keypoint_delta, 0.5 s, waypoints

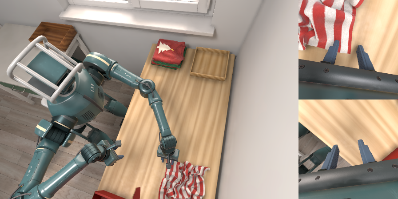R -281 861 128, 21 97 14, 61 -1 -79, 46. L -43 1030 99, -8 94 -33, -97 1 25, 43. Base. Camera 1045, -13 89 43, 99 14 0

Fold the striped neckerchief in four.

R499500499503500502502500501 L505504499506499500490501504 B500500500
